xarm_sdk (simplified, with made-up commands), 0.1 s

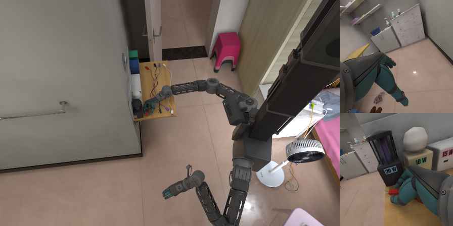R 750 -98 814, 2 74 -67, 100 -4 0, 16, tips 15 25 124, 15 68 126, 6 44 75, -10 40 66. L 415 422 899, 17 -1 -99, -74 -66 -12, 96, tips 15 12 123, 21 -106 124, 4 -106 125, -13 -107 122. Base. Camera 371 719 2357, 12 -48 -87, -96 -27 1
right.set_servo_cartesian([749.5, -98.3, 814.4, -179.6, -47.8, 87.6])
right.set_gripper_position(139)
right.move_thumb(14.9, 25.0, 124.2)
right.move_index(15.0, 67.7, 125.6)
right.move_middle(6.2, 43.8, 74.6)
right.move_ring(-10.0, 40.3, 66.1)
left.set_servo_cartesian([414.6, 421.8, 899.4, -173.1, -7.0, -48.9])
left.set_gripper_position(850)
left.move_thumb(15.0, 12.0, 123.1)
left.move_index(21.1, -105.6, 124.2)
left.move_middle(4.0, -106.2, 125.3)
left.move_ring(-12.6, -106.9, 121.5)
base.move(0.0, 0.0, 0.0)

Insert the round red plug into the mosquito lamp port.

right.set_servo_cartesian([749.5, -98.4, 812.4, -179.7, -47.8, 87.6])
right.move_thumb(14.8, 25.3, 124.3)
right.move_index(14.7, 68.3, 125.8)
right.move_middle(6.1, 43.7, 74.6)
right.move_ring(-9.9, 40.3, 66.0)
base.move(0.1, -0.2, 0.0)
